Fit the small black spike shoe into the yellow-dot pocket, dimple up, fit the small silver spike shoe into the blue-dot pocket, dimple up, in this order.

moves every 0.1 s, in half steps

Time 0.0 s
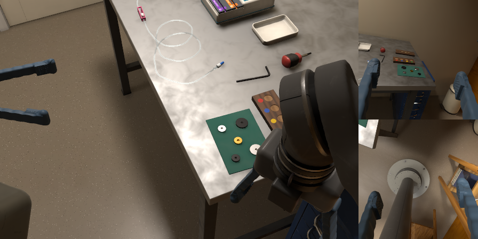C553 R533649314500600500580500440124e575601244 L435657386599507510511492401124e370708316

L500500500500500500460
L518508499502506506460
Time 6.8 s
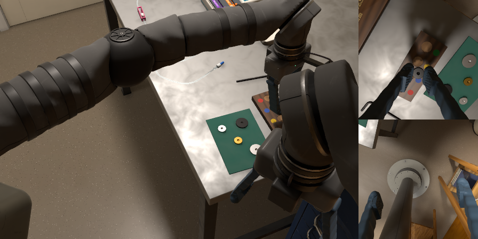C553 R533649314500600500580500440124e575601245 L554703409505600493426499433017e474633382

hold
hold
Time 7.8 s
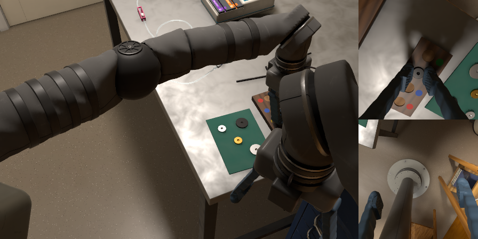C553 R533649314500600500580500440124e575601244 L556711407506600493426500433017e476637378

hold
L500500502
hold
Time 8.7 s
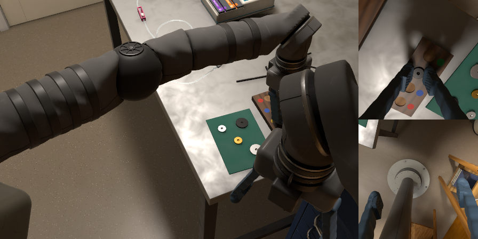C553 R533649314500600500580500440124e575601244 L556711408506600493426500433017e477637378

hold
L500500500
hold
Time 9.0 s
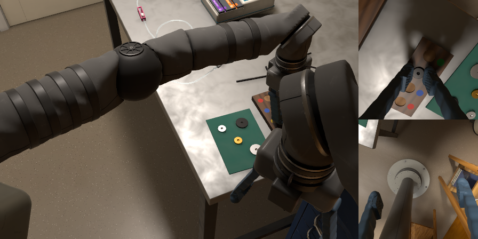C553 R533649314500600500580500440124e575601244 L557711407506600493426500433017e477637378

hold
hold
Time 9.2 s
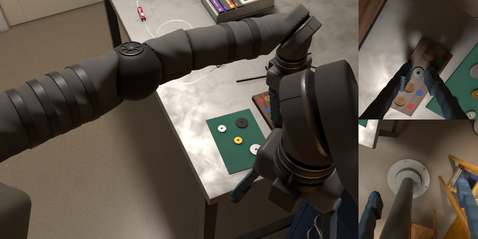C553 R533649314500600500580500440124e575601244 L557711408506600493426500433022e477637378

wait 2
L496484500500500500504
L490468499
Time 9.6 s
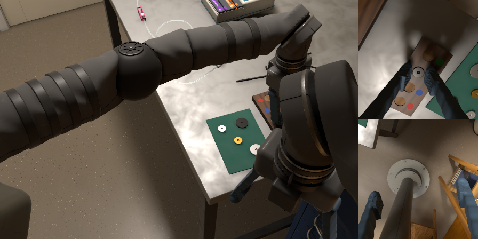C553 R533649314500600500580500440124e575601244 L556711407506600493426500433022e477637378

L468458496502496502500e439496564
L443462490502494504500
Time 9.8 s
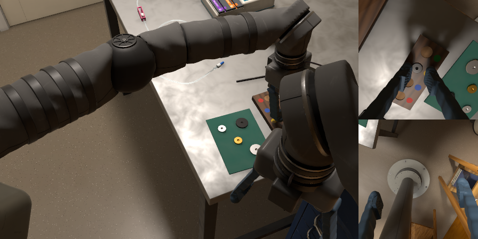C553 R533649314500600500580500440124e575601244 L555706407506600494426500433022e473636383

L421470484502490504500
L401480481504488504500
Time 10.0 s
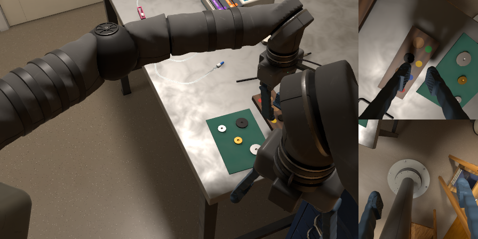C553 R533649315500600500580500440124e575601244 L548703406505600495428500431026e464636391

L387492476504486504500
L381502477504486506500
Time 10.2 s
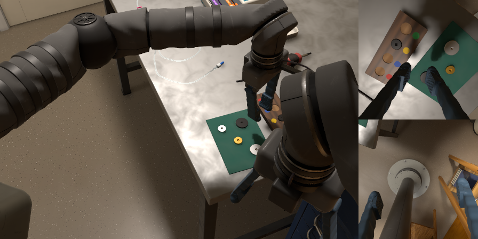C553 R533649314500600500580500440124e575601244 L539702405504600498431501428026e453637398

L387508478502486506500
L407512481501486508500
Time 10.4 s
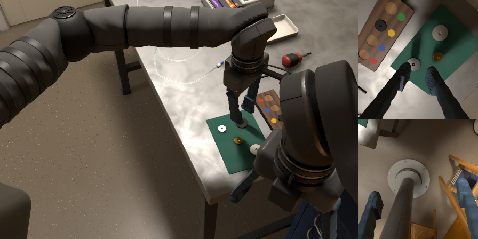C553 R533649314500600500580500440124e575601244 L529703403503600499434502425026e443638403

L433514485501488508500
L463510491500492506500
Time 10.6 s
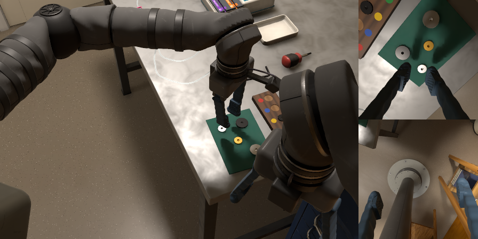C553 R533649314500600500580500440124e575601244 L522704402501600500437501422026e438638406

hold
hold
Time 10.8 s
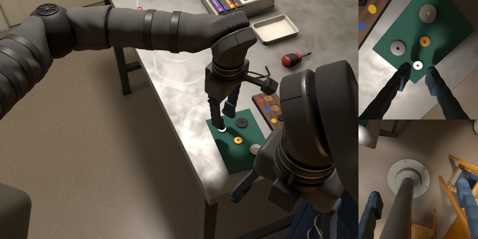C553 R533649314500600500580500440124e575601244 L520704401500600500438500421026e437639406

hold
hold
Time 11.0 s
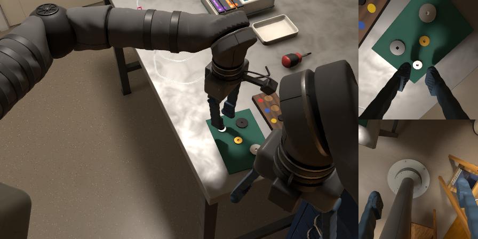C553 R533649314500600500580500440124e575601244 L520704401500600500438500421026e437639406

L502522500
L502542502e503530492
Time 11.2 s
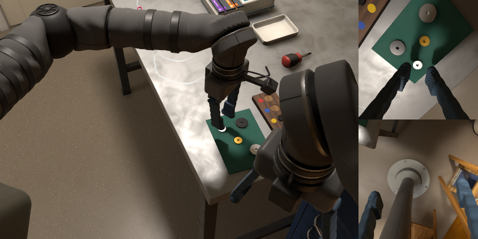C553 R533649314500600500580500440124e575601244 L520705401500600500438500421026e437639406

L502552502
L502546500
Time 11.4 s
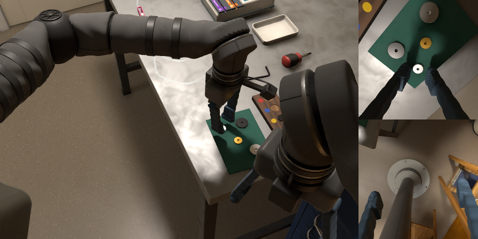C553 R533649315500600500580500440124e575601244 L520710401500600500438499421026e437642405

L500532500
L500520500
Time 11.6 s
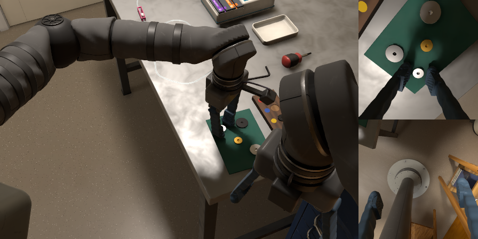C553 R533649314500600500580500440124e575601244 L521713401500600500438499421026e437644404

L498510500
hold
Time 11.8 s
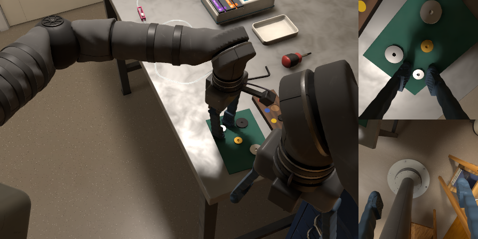C553 R533649314500600500580500440124e575601244 L521714401500600500438500421026e437644404

hold
L498506500500500500490
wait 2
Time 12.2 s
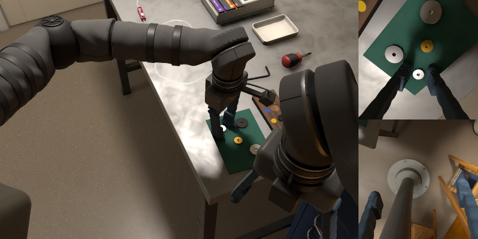C553 R533649314500600500580500440124e575601244 L521714401500600500438500421026e437645405

hold
hold
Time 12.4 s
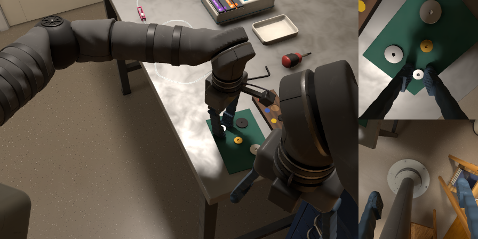C553 R533649314500600500580500440124e575601244 L520714401500600500438500421017e437645404

L500506500500500500497
hold
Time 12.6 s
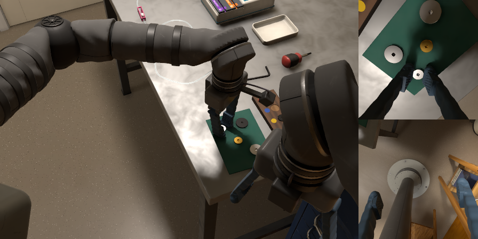C553 R533649314500600500580500440124e575601244 L520714401500600500438500421017e437645405

hold
L500492502
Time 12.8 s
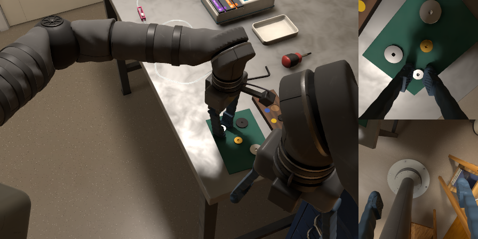C553 R533649314500600500580500440124e575601244 L520714401500600500438500421017e437645405

L500470502
L500460502
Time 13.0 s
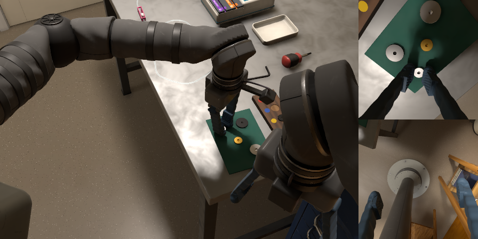C553 R533649315500600500580500440124e575601244 L520711401500600500438500421014e437644405

L500468500
hold
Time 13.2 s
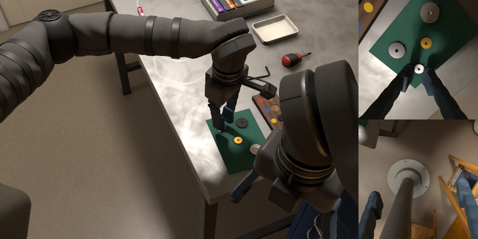C553 R533649314500600500580500440124e575601244 L520708401500600500438500421014e437642405

hold
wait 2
L500502500500490500513
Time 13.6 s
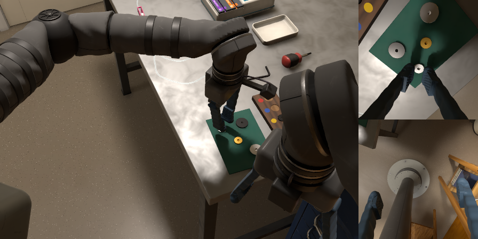C553 R533649314500600500580500440124e575601244 L520708401500600500438500421014e437641405

L500502500500480500500
L498506500500474500500
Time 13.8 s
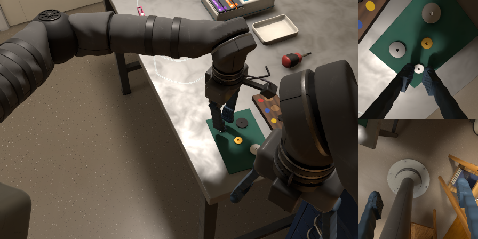C553 R533649314500600500580500440124e575601244 L520708401500600500442500418023e437642405

L498508500500472500500
L498512500500472500500
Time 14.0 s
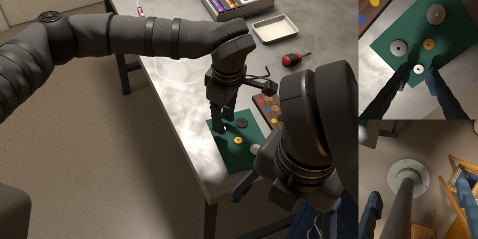C553 R533649314500600500580500440124e575601244 L520709401500600500449500414027e437643405

L500514500500470500500
L500516500500470500500
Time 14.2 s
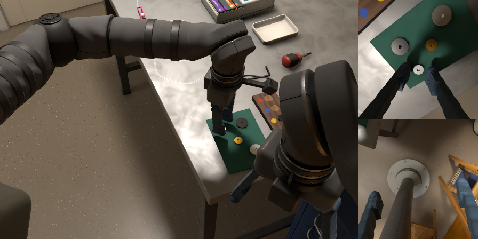C553 R533649314500600500580500440124e575601244 L520710401500600500457500410027e436644405

L500518498500472500500
L500520500
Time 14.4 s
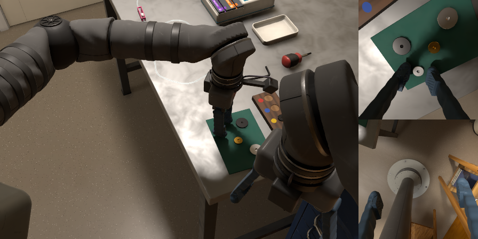C553 R533649314500600500580500440124e575601244 L520712401500600500465500406027e437645405

L500518500
L500512500
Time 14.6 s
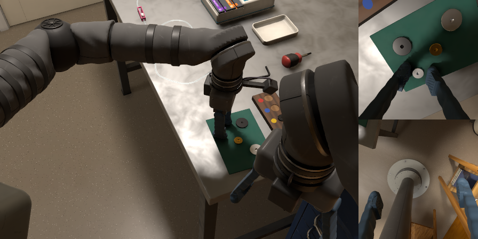C553 R533649314500600500580500440124e575601244 L520713401500600500469500405027e437646404

L500506500500498500500
L500506500
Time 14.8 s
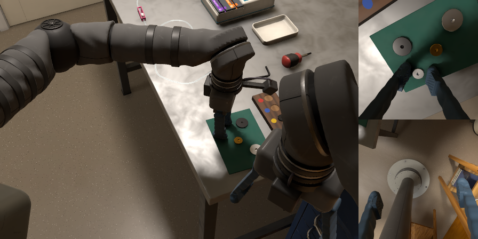C553 R533649314500600500580500440124e575601244 L520714401500600500469500405027e437646404

hold
hold
L500506500500500500490
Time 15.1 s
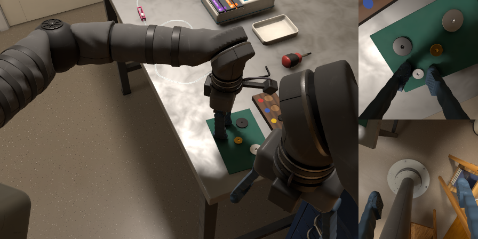C553 R533649314500600500580500440124e575601244 L520714401500600500469500405027e437646404

L500506500500500500490
L500506500500500500490
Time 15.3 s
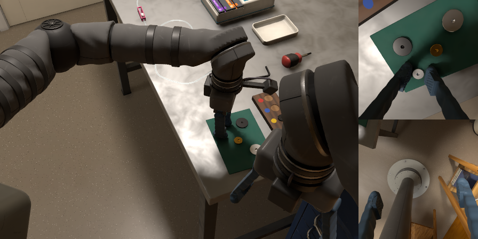C553 R533649314500600500580500440124e575601244 L520714401500600500469500405018e437646404

L500506500500500500490
hold
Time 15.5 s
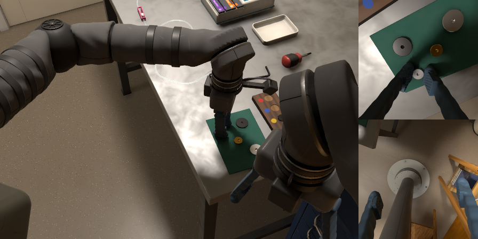C553 R533649314500600500580500440124e575601244 L520714401500600500470500405018e437646404

hold
hold
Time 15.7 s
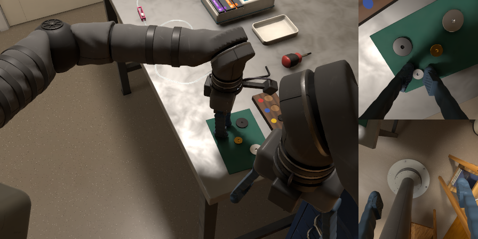C553 R533649314500600500580500440124e575601244 L520714401500600500470500405017e437646404

L500504500500502500507
L498492500
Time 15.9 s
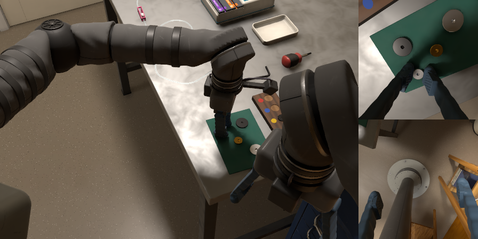C553 R533649314500600500580500440124e575601244 L520714401500600500469500405017e437646404

L498468500
L500456500
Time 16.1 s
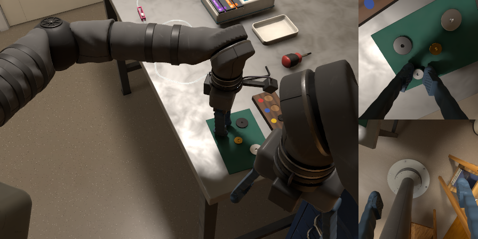C553 R533649315500600500580500440124e575601244 L520711401500600500469500405017e436645404

L500466500
L500486500500500502500
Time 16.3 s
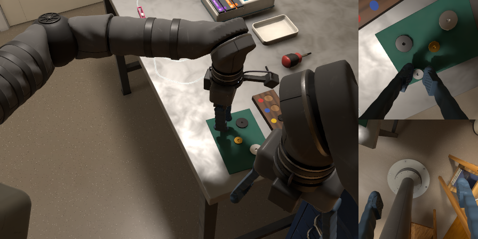C553 R533649314500600500580500440124e575601244 L520708401500600500469500405017e436643405

hold
hold
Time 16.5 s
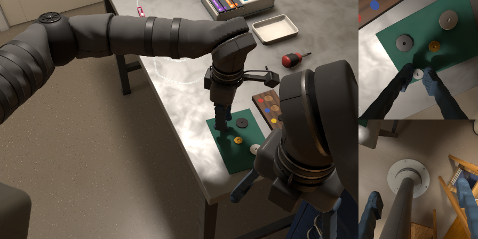C553 R533649314500600500580500440124e575601244 L520708401500600500469500405017e437643405

hold
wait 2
L525486512498510496500
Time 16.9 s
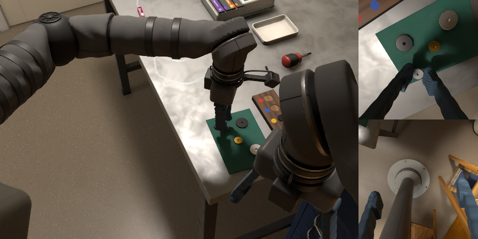C553 R533649314500600500580500440124e575601244 L520708401500600500469500405017e437643405

L552470528497518492500
L583464544495526490500
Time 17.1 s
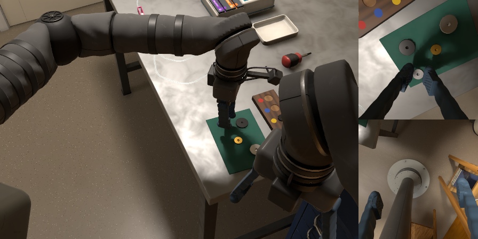C553 R533649315500600500580500440124e575601244 L522707402501600499466500406017e439641404

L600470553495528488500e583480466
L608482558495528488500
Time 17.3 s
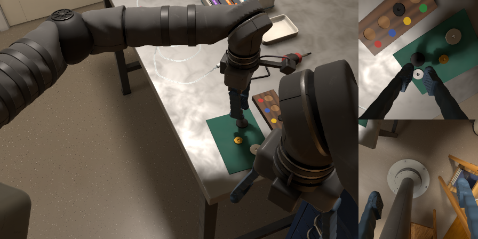C553 R533649314500600500580500440124e575601244 L532703408504600496457498410017e446639402

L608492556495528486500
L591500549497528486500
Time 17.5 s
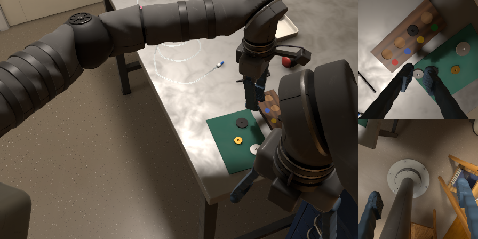C553 R533649314500600500580500440124e575601245 L540702411506600494451498413017e456637396

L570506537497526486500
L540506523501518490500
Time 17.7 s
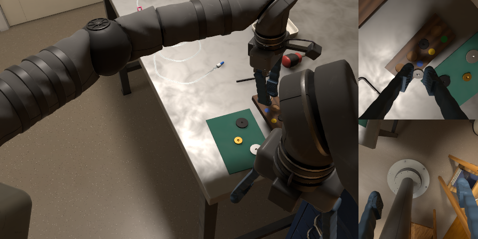C553 R533649314500600500580500440124e575601245 L549702416510599491442498419017e464636391

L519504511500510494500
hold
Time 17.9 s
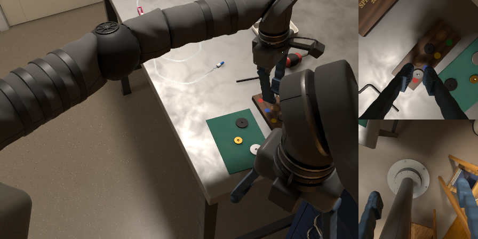C553 R533649314500600500580500440124e575601245 L551703417512599490439500421017e467635388

hold
hold
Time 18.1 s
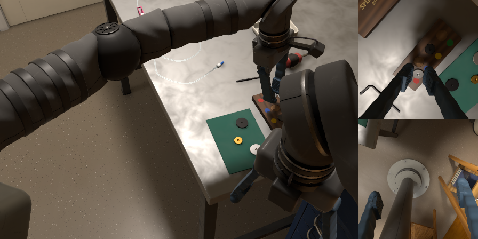C553 R533649314500600500580500440124e575601244 L551703417513599490438500421017e467635388

L509518493
L515534487
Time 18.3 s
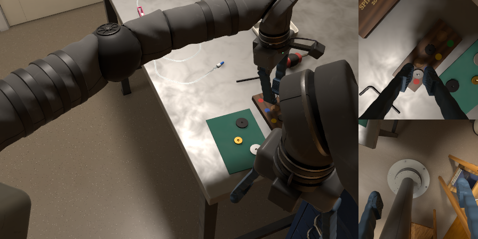C553 R533649314500600500580500440124e575601244 L552704417513599490438500421017e468635388

L515542487
L508536495
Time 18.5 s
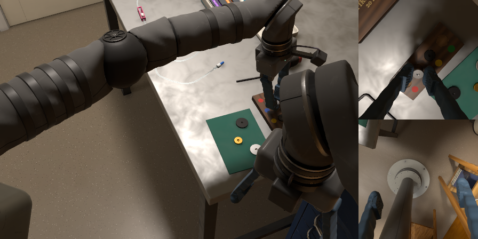C553 R533649314500600500580500440124e575601244 L553708415512599490438500421017e470637385

L502524500
L500516500
